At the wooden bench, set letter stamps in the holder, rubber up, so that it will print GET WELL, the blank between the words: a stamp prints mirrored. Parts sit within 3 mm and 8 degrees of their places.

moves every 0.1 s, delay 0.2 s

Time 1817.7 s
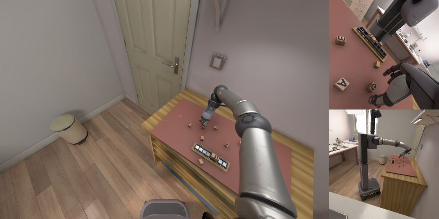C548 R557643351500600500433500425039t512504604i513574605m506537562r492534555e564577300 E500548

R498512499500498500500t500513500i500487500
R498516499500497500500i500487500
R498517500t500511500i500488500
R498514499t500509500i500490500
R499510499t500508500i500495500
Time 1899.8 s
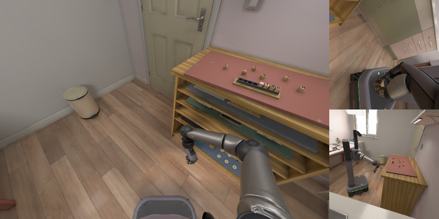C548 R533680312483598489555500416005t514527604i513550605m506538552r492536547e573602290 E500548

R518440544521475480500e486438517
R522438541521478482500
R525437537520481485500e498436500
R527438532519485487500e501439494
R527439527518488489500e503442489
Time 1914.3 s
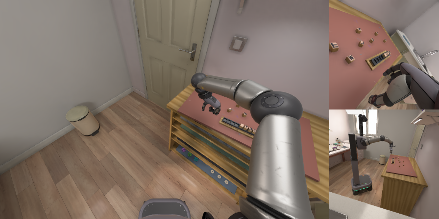C548 R559620354500600500590500456039t512504604i513575605m506537562r492533555e562553297 E500548

B456538500
B461534500
B467529500
B474523499
B483516499
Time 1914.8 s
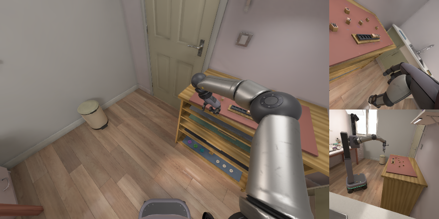C548 R559619354500600500590500456039t512504604i513575605m506537562r492533555e563553298 E500548

B492508500
hold
hold
hold
hold
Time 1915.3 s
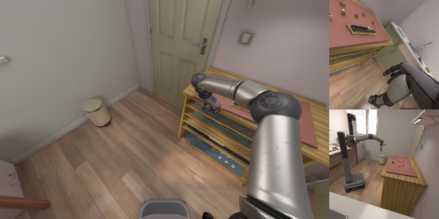C548 R559619354500600500590500456039t512504604i513575605m506537562r492533555e563553298 E500548

hold
hold
hold
hold
R499500499
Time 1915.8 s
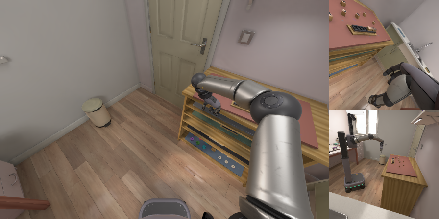C548 R559620354500600500590500456039t512504604i513575605m506537562r492533555e562553297 E500548

R499504499e500505500
R499510499e500511500
R499517499e500518500
R499523499e500523500
R499528499e500527501
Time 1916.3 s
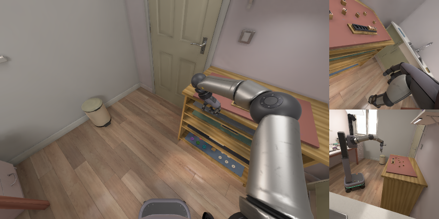C548 R559620354500600500590500456039t512504604i513575605m506537562r492533555e562553297 E500548

R499529499e500528501
R499528499e500528501
R499527499e500527500
R499526499e500527500
R499526499e500527500
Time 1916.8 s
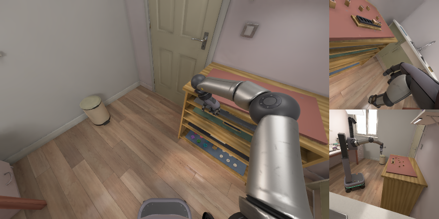C548 R559621354500600500590500456039t512504604i513575605m506537562r492533555e562553298 E500548

R499525499e500526500
R499524499e500525500
R499523499e500525500
R499524499e500526500
R499525499e500527500
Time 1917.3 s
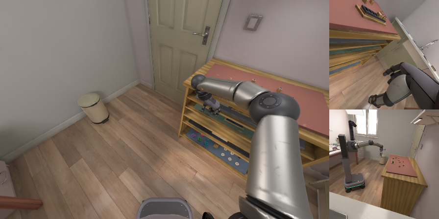C548 R559622354500600500590500456039t512504604i513575605m506537562r492533555e562553298 E500548

R499526500e500527500
R499524500e500526500
R499524499e500525500
R499525499e500526500
R499526499e500526500
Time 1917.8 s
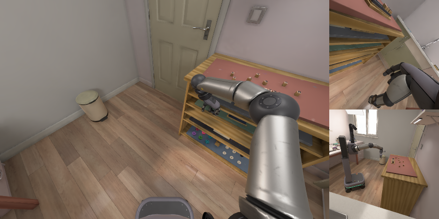C548 R559621354500600500590500456039t512504604i513575605m506537562r492533555e562553298 E500548

R499524499e500525500
R499523499e500525500
R499523499e500525500
R499522499e500525500
R499519500e500523499
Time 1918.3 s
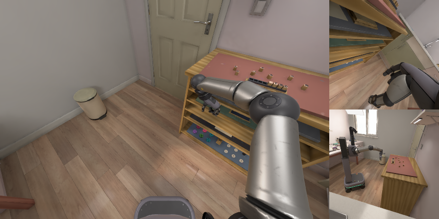C548 R559621354500600500590500456039t512504604i513575605m506537562r492533555e562553298 E500548

R499513500e500517499
hold
hold
hold
hold
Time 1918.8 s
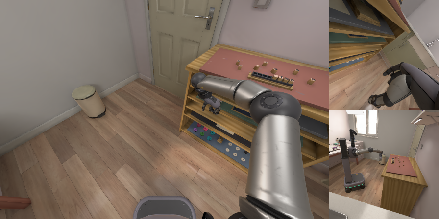C548 R559620354500600500590500456039t512504604i513575605m506537562r492533555e562553297 E500548

R499503498
R497515496498498499500
R494537490495495497500
R489564481491491496500
R484590467487487495500
R480610450483483496500
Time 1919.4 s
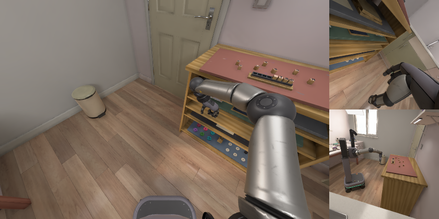C548 R558627353502600497591497459039t512504604i513575605m506537562r492533555e562555298 E500548

R477622430480480498500
R475624410478478501500
R474617393477478504500e480567502
R476603381476479507500e479564497
R478585380477482508500
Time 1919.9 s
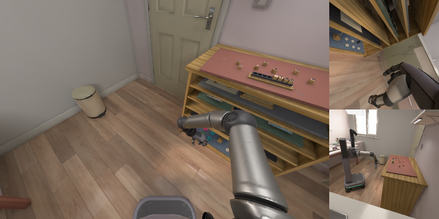C548 R549675326510595472598486487039t512504604i513575605m506537562r492533555e555577304 E500548

R482564388479485509500
R485544407483489508500
R490526434488493506500
R494513462
hold
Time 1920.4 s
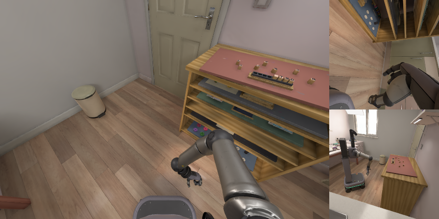C548 R541705280510584447599497513039t512504604i513575605m506537562r492533555e548601301 E500548

hold
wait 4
R500499501
hold
hold
hold
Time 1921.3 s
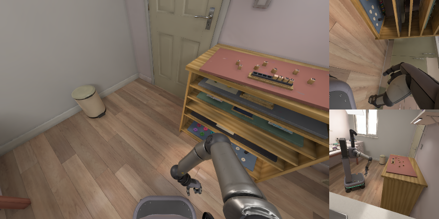C548 R540707273509582444599500515039t512504604i513575605m506537562r492533555e547605299 E500548

R499502494t500505500i500495500
R498506487
R495510478499500500500t500504500i500497500
R493513471t500503500i500497500
R492517463t500507500i500493500m500500499r500501499
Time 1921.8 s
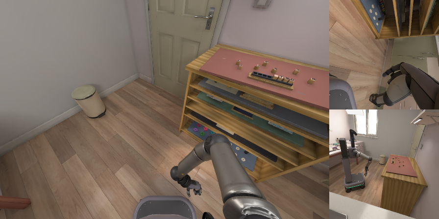C548 R540708271509582444599500515033t512508604i513571605m506537562r492533555e547605299 E500548

R491520457t500502500i500497500m499500500r500500501
R490522452t500499500i500501500r500500501
R489523449m500500501
R489523448
R488524448
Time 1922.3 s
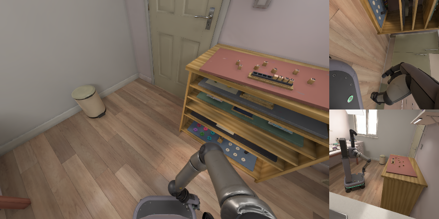C548 R536716254509582443599500515029t512511604i513568605m505537562r492534556e543615294 E500548

R489523450
R489522452
R491519456
R492517462
R493513470
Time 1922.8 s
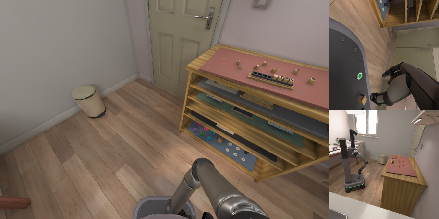C548 R532726233509582443599500515031t512510604i513569605m505537563r492534556e536628284 E500548

R495510478
R497505487
R499502494500499500500
hold
hold
